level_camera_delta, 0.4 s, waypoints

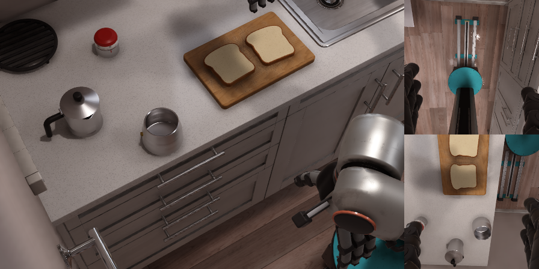R 88 804 851, 0 100 0, 61 0 -79, 126, tips 0 -75 145, 23 74 147, 0 74 147, -23 74 147. L 213 816 332, -3 100 3, -49 -4 87, 126, tips 0 76 145, 23 -74 147, 0 -74 147, -23 -74 147. Base. Camera 1162, 1 86 51, 100 -2 0

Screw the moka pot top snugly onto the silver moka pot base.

R461530458500419500500 L490527561517527523500
